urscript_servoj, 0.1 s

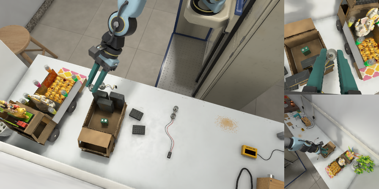R joints 44 27 17 112 -111 6 -78, 725 -448 214, 61 -32 -72, -43 -90 4, 21. Torso joints 629. Camera 965 -191 816, -40 -12 -91, -30 95 1
servoj([0.7614, 0.4784, 0.3013, 1.9544, -1.9434, 0.1034, -1.3529])
rq_move(188)
set_torso([0.629])

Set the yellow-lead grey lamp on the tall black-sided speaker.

servoj([0.7979, 0.5208, 0.3595, 1.9390, -1.9949, 0.1363, -1.3248])
rq_move(207)
